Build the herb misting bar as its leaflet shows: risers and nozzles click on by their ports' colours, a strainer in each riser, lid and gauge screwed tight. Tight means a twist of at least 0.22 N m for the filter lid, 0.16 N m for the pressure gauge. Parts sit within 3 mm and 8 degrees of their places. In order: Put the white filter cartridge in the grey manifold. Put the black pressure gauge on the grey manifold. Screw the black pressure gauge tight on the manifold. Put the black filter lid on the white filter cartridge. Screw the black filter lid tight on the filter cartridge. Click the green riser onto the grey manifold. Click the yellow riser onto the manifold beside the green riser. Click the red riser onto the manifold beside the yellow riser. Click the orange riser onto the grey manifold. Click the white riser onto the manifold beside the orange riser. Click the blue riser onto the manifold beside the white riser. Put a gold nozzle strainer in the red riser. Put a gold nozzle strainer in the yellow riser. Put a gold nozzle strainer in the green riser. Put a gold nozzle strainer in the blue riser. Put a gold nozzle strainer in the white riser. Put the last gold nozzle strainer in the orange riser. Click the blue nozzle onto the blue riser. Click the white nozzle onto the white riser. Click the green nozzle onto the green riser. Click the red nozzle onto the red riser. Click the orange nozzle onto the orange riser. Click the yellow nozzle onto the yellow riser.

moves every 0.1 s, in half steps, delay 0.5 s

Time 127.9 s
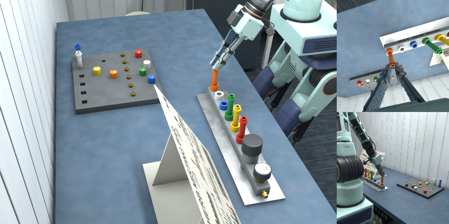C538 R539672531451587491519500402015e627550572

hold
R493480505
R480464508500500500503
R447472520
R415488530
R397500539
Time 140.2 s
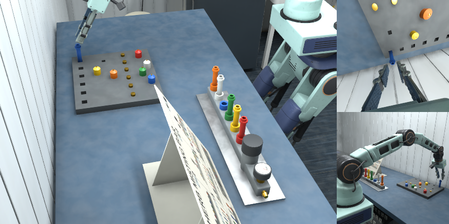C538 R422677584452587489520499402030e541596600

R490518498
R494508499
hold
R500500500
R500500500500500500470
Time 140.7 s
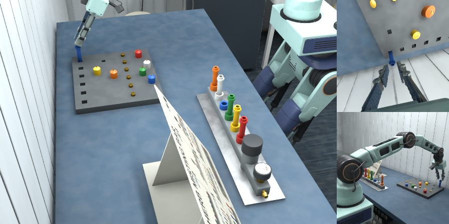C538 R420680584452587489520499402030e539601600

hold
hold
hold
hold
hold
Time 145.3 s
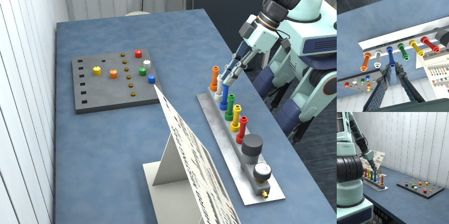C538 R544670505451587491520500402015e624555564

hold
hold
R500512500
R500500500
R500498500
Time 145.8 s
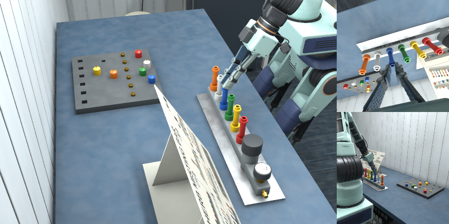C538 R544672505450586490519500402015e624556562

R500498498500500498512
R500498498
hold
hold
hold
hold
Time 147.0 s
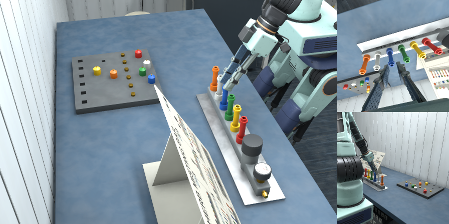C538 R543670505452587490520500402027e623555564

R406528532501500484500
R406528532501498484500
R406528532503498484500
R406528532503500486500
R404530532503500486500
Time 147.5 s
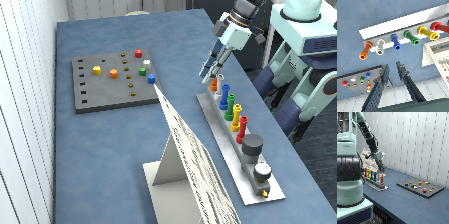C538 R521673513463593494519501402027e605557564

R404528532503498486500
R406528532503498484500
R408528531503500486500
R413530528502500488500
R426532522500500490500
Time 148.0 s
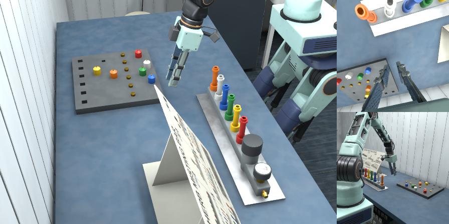C538 R498680520476597496520500402027e580568564

R453532513499500494500
R479528504
R494516497
hold
hold
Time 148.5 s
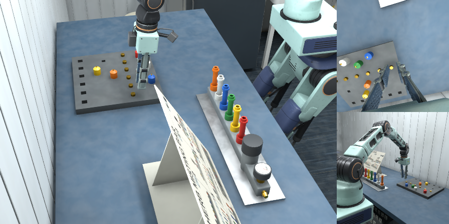C538 R473689529491600498520500402027e557590566

hold
R498510500
R496522499
R496524499
R498518500
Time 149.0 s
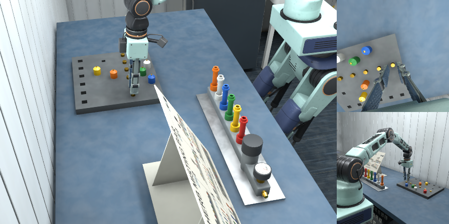C538 R472692529491600497520499402027e554595566

hold
R500504500
hold
R500500500500500500484
hold
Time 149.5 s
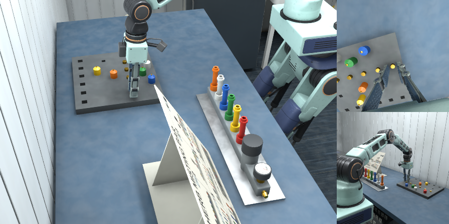C538 R471697529491600497520499402027e553597566

hold
hold
R500500500500500500495
hold
hold
hold
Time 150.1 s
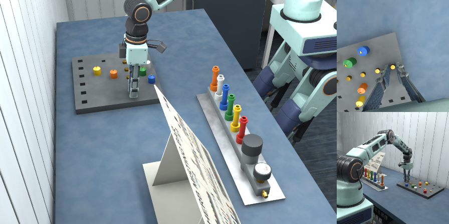C538 R471697529491600497520499402014e553598566

R500478500
R505456497
R529446477
R558450456
R579458438
R593464431
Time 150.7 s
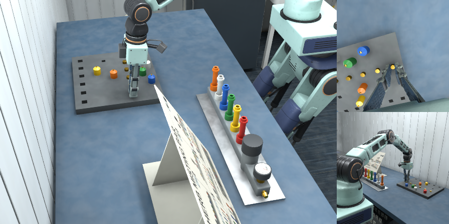C538 R471696529491600497520499402014e553597566

R596468425
R596468425
R598468426
R598468426500502498500
R596468427
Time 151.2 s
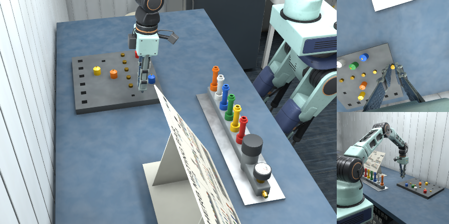C538 R485684518490600497520499402014e565583561

R594468427
R596468425
R596468425
R596468425e552500472
R596470427
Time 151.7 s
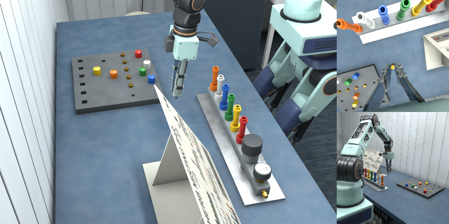C538 R511675498490600498520500402014e581575554

R586476433
R570484444
R544502464
R520520483
R505520497
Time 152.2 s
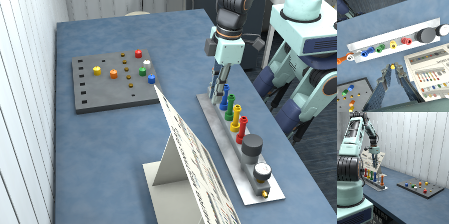C538 R538666477491600498520500402014e595574547

hold
hold
hold
hold
hold
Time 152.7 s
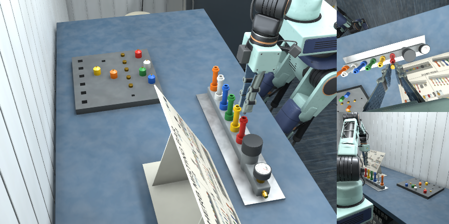C538 R551666467491600499520501402014e599577543

hold
R500504500
R498510500
R498514500
R500516500
R500518500
R500518498
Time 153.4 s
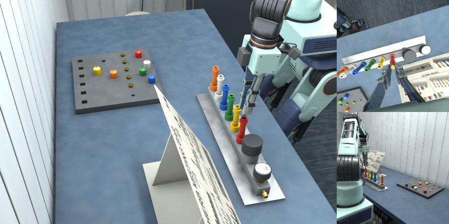C538 R551667467491600498520500402014e599577543

R500512500
hold
hold
hold
R500500500500500500510
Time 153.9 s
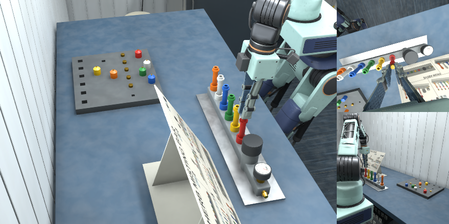C538 R551671467491600498520500402014e599578542

hold
hold
hold
hold
hold
R497482504
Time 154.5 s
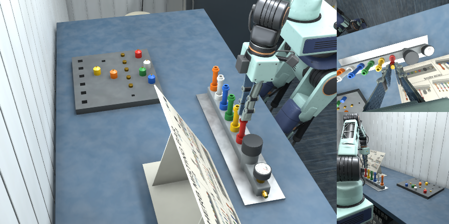C538 R551671467491600498520500402023e599578542

R490464510
R466466530
R441484552500500500504
R423506570
R416520577
R413528579
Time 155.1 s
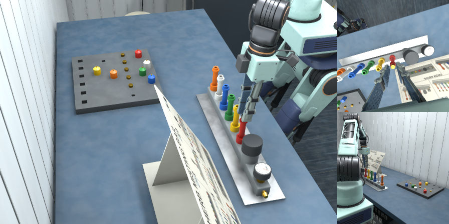C538 R550667468491600498520500402024e599576544

R413528579
R415526579
R413526581
R413526579
R415526579
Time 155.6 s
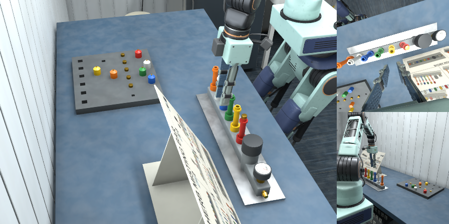C538 R532668484491600498520500402028e590572552

R413526579
R413528579
R414526577
R415526579
R413526579
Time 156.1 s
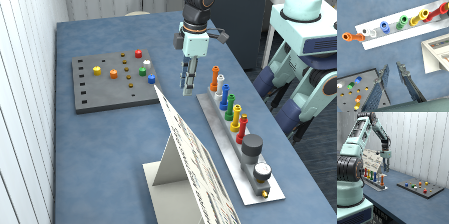C538 R508676506491600498520500402028e577573559

R416526577500498502500
R426528567
R440528556
R464530530
R484528511
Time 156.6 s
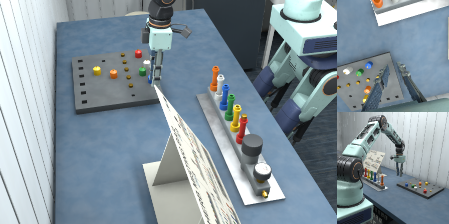C538 R482684529492600498520499402028e562581567

R496518501
hold
hold
hold
hold
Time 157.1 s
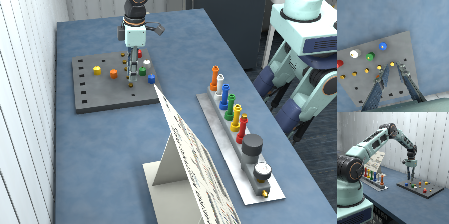C538 R469692541491600497521499402028e552591572

R498510500
R498520500
R498524500
R498518500
R498510500
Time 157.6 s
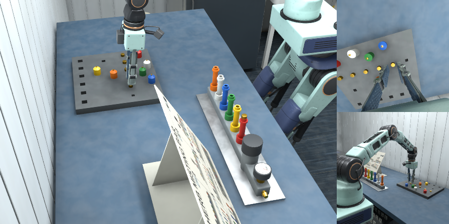C538 R469692541491600497521499402028e552591572

hold
R500500500
R500500500500500500483
hold
hold
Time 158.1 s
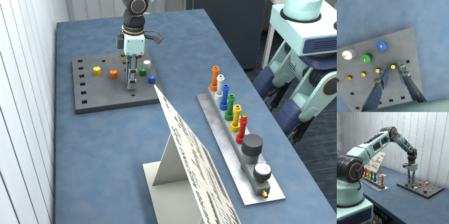C538 R468697541491600497521499402028e551594572

hold
R500500500500500500495
hold
hold
hold
R500478500
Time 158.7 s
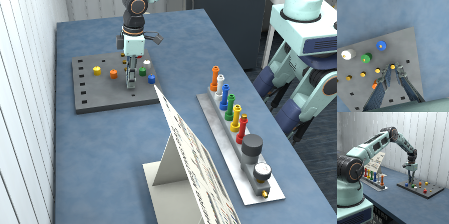C538 R468697541491600497521499402014e551594572

R507456495
R531446478
R558450456
R579458438
R592464428e567450462
R596468425502502498500e569456463
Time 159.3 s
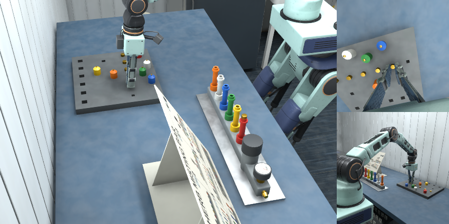C538 R468694541491600497520499402014e552591572

R598468426
R596468427
R596468427
R596468425
R597468423
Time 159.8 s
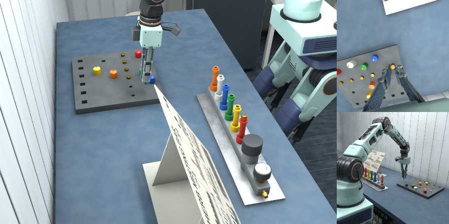C538 R487682527490599497520499402014e568577565

R596468425
R596470427
R594468427
R594470427
R586474433
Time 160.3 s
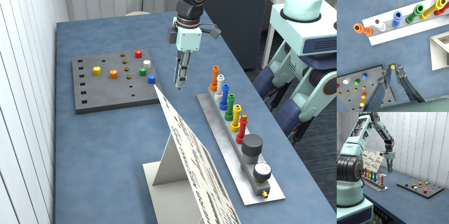C538 R516672504490600499520501402014e585569559

R572482445
R543504466
R518522483
R505520495
hold
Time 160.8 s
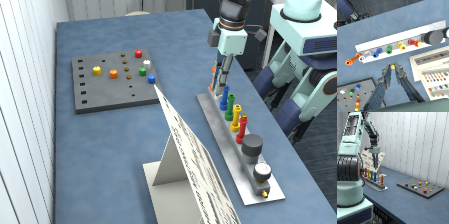C538 R542664484490600499520501402014e598567554

hold
hold
R500506500
R500510500500502500500
R500514500
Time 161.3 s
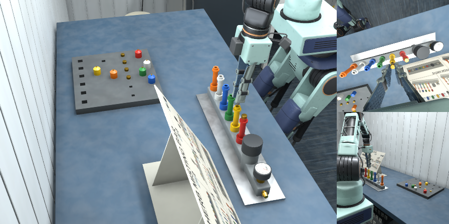C538 R548666479491600499520501402014e600568551

R500516500
R500518500
R500518500
R500512500
hold
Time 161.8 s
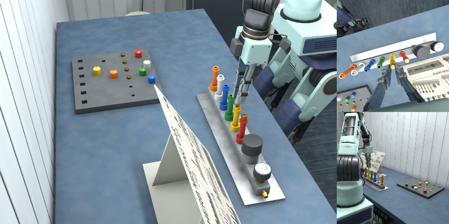C538 R548667480491600499519501402014e599569551

hold
R500500500500500500510
hold
hold
hold
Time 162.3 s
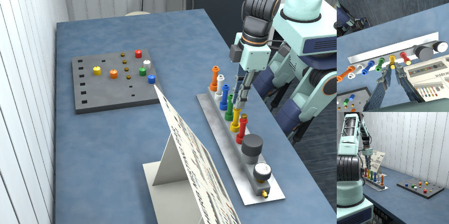C538 R548671480491600499519501402014e599569550

hold
hold
R495482503
R488464510
R467466532
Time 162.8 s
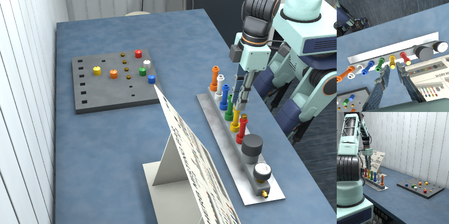C538 R548671480491600499519501402024e599569550

R443484554500500500504
R423506570
R414520577
R413526579500498500500
R415528579
R413528579
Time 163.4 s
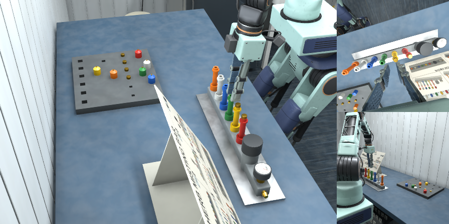C538 R539665488490600499519501402027e597566554

R413526579e458512516
R413526579
R413526581
R413526581
R413526579
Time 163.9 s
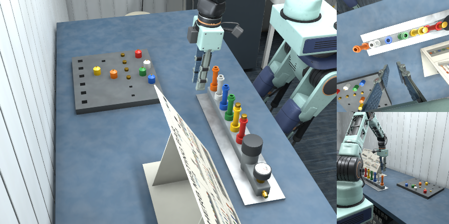C538 R515673509491600498520500402028e585566562

R414526577
R413526579
R415526579
R418526576
R426528565500498502500
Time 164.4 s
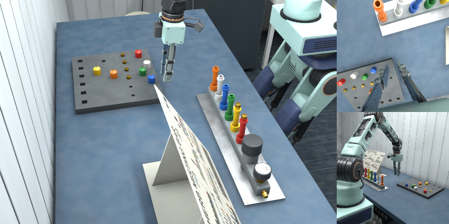C538 R494679529491600498520500402028e571572568

R439528553
R463530532
R484528511
R496516501
R500504500
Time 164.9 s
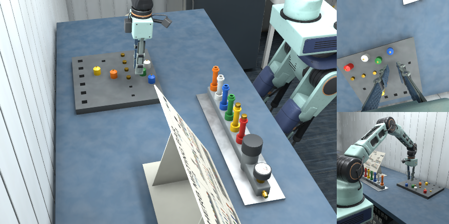C538 R469688551491600497521499402028e555583576

hold
hold
R498512500
R496522499
R496524499
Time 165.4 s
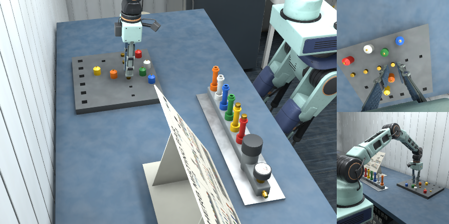C538 R466692554491600497521499402028e551588578

R498518500
R500510500
hold
hold
R500500498500500500483
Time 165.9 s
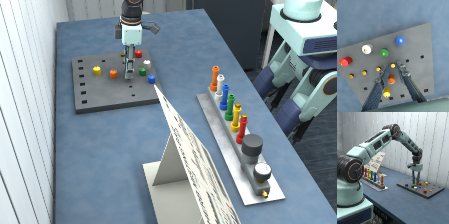C538 R465696554491600498521500402028e550590577

hold
R500500500
hold
R500500500500500500495
R500500500
hold
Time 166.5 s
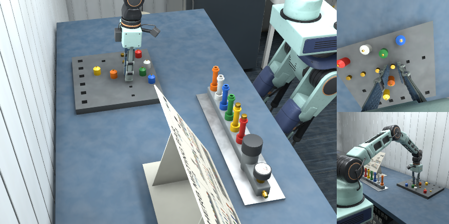C538 R465697554491600497521499402015e550591577

hold
R500478500
R505456497
R531446478
R559450457
R579456438
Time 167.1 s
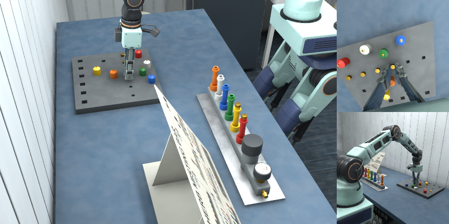C538 R465697554491600497521499402014e550591577

R592464428
R596470425500502498500
R598468428
R598468426
R596468425
